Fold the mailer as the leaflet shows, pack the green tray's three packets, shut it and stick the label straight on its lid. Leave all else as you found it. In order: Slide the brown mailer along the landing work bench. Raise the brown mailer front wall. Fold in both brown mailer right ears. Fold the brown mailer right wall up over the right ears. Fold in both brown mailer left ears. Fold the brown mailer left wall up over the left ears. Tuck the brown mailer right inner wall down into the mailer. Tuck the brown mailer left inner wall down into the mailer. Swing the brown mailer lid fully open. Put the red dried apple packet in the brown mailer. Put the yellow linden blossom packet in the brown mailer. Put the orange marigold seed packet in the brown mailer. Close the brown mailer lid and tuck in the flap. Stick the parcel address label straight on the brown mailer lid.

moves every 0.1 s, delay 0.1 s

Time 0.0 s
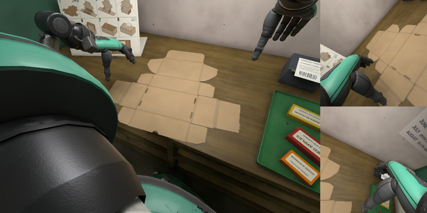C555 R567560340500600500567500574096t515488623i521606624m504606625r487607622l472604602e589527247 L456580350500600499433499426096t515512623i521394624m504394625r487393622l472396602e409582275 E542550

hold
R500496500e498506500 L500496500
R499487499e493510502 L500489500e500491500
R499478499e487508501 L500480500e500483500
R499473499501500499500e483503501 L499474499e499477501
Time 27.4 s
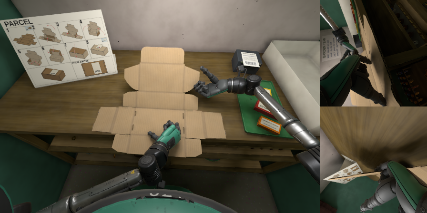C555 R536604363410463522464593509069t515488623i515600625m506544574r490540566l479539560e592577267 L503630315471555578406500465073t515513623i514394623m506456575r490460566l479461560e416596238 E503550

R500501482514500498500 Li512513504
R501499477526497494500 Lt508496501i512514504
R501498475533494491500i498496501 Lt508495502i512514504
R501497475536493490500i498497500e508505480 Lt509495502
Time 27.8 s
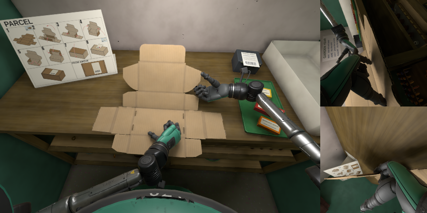C555 R536603355408463512468590531066t515488623i517595626m506544574r490540566l479539560e595580260 L503629315471555578406500466073t515514622i515395624m506456575r490460566l479461560e416596238 E503550

R501498474538493491500e506506479 Lt508494502
R502500474539493492500i498498500e503508479
R502503476538491493500i498498500e498509485 Lt507494502
R502505478537488493500i498498500e494507493
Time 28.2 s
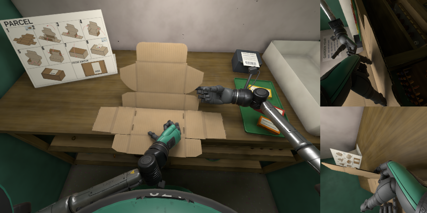C555 R536603344404476486473566571067t515488623i516596626m506544574r490540566l479539560e597582251 L503629315471555578406500466073t515514622i515395624m506456575r490460566l479461560e416596239 E503550

R502506480537487494500i498497500e492505499 Lt507493502
R502505481537486494500e493504502 Li512514504
R502506483536485494500
R503508484536484493500i499495501 Lt507493502
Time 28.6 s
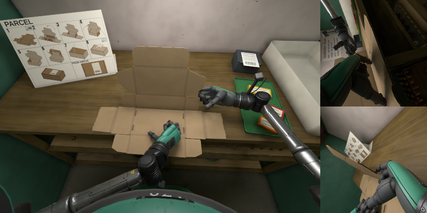C555 R537605335408499461462525589068t515488623i515597625m506544574r490540566l479539560e595585250 L503629315471555578406500465073t515513622i515395624m506456575r490460566l479461560e416596239 E503550

R502508485536483494500 Lt507492502
R501510485535482494500
R499512485535482494500i500495501
R496515484535482494500i500495501 Lt507494501
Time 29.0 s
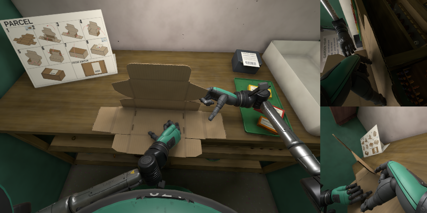C555 R538610328420530448442485580067t515488623i514596626m506544574r490540566l479539560e592585253 L503629315471555578406500465072t515513622i515395624m506456575r490460566l479461560e416596239 E503550

R494519484535482495500i500496501 Lt507495501
R492522484533481495500 Lt507496501
R494520485525482492500 Lt507497500
R496516487515485490500i501500500e505495503 Lt506497500
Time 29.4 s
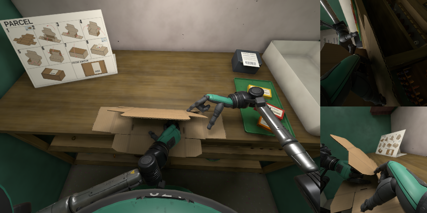C555 R537619322437560451423459549065t515488623i515593627m506544574r490540566l479539560e590586255 L503629315471555578406500465070t515511623i515395624m506456575r490460566l479461560e416596239 E503550

R499509492507491492500i501501500 Lt507497500
R498505497501497497500i502500500 Lt505497501
R498500502496504503500 Lt503497501
R498494507490509508500i502498501 Lt505497501
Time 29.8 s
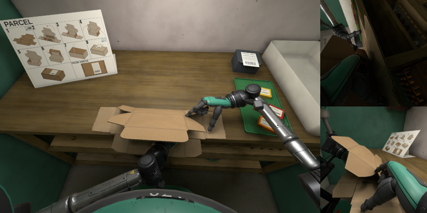C555 R537621320446570452416460537067t515488623i514597626m506544574r490541566l479539560e591584256 L503629315472555578406500466070t515511622i515396624m506456575r490460566l479461560e416596238 E503550

R502486512481514508500 Lt505497500
R505481516472517506500 Lt504497500
R506481517468518504500i501500500
R506484516467517504500
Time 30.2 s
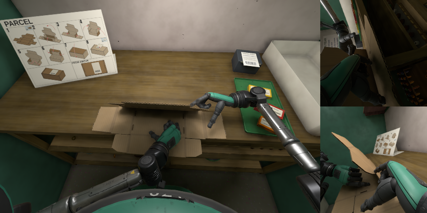C555 R538614325429548448431467564067t515488623i516596626m506544574r490540566l479539560e591585255 L503629315472555578406501465069t514510622i515396624m506456575r490460566l479461560e416596238 E503550

R506487517467516505500i501500500 Lt502498501
R508489518468515505500i500501500 Lt505498501
R520494514475512504500
R533497508483508503500
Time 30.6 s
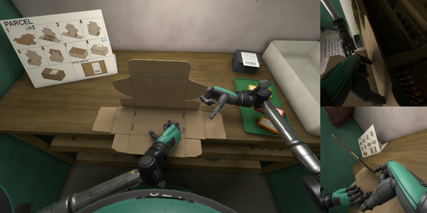C555 R539609331417523449447495584068t515488623i516597626m506544574r490540566l479539560e592585254 L503629315472555578406501465069t514510622i515396624m506456575r490460566l479461560e416596238 E503550

R537499503492504502500i499501499e513491501
R532499501i499506498
R519500500i499508498 Lt506498501
Lt506497501
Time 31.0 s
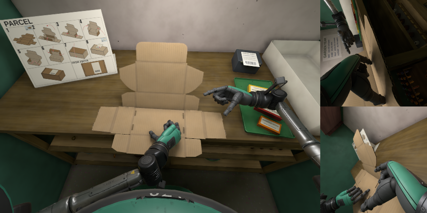C555 R554607332413513453454506588070t515488623i515601625m506544574r490540566l479539560e596582254 L503629315471555578406501465069t514510623i515396624m506456575r490460566l479461560e416596238 E503550

Lt505497501
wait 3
R500501501
Lt504498500
R499501501
hold
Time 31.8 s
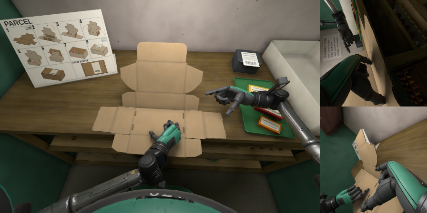C555 R554607332413513453453506588071t515488623i515604624m506544574r490540566l479539560e597581254 L503629315471555578406500465068t514510623i515396624m506456575r490460566l479461560e416596238 E503550

hold
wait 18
Li511513504
hold
hold
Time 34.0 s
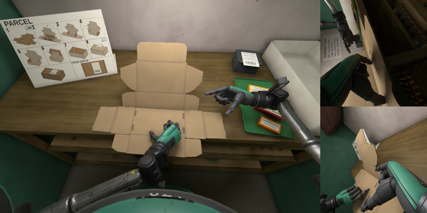C555 R554607332413513453453506588071t515488623i515604624m506544574r490540566l479539560e597582254 L503629315471555578406501465068t514509622i515396624m506456575r490460566l479461560e416596238 E503550

hold
Li511513503
hold
hold
hold
